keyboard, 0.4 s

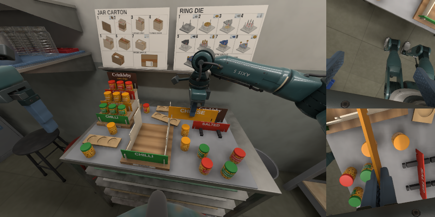R 123 284 362, -1 100 0, 15 0 99, 2. L -304 168 166, 0 100 0, 100 0 4, 110. Base. Head -2 36. Camera 500, 0 59 81, 100 0 0

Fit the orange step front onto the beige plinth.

R> a107 f16 s21 l1 x2
